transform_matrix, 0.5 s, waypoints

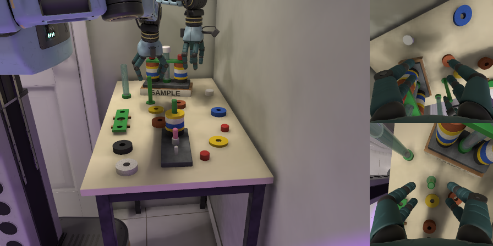R 334 229 121, -8 24 -97, 95 32 0, 59, tips 19 -37 131, 19 38 131, -19 37 131, -19 -38 131. L 493 270 150, 0 0 -100, -29 -96 0, 63, tips 19 40 131, 19 -39 131, -19 -40 131, -19 40 131. Base. Camera 467 -795 424, -1 90 -44, 100 1 0
right matrix: -0.306 0.949 -0.079 0.334 0.918 0.316 0.239 0.229 0.252 0.001 -0.968 0.121; gripper: 0.059; thumb: 0.019 -0.037 0.131; index: 0.019 0.038 0.131; middle: -0.019 0.037 0.131; ring: -0.019 -0.038 0.131
left matrix: 0.958 -0.286 -0.001 0.493 -0.286 -0.958 0.000 0.270 -0.001 0.000 -1.000 0.150; gripper: 0.063; thumb: 0.019 0.040 0.131; index: 0.019 -0.039 0.131; middle: -0.019 -0.040 0.131; ring: -0.019 0.040 0.131
base: 0.000 0.000 0.000

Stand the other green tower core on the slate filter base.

right matrix: -0.305 0.949 -0.081 0.334 0.916 0.316 0.247 0.226 0.260 0.002 -0.966 0.106; gripper: 0.050; thumb: 0.019 -0.030 0.131; index: 0.019 0.030 0.131; middle: -0.019 0.029 0.131; ring: -0.019 -0.030 0.131
left matrix: 0.958 -0.286 -0.001 0.493 -0.286 -0.958 0.000 0.269 -0.001 0.000 -1.000 0.150; gripper: 0.064; ring: -0.019 0.041 0.131
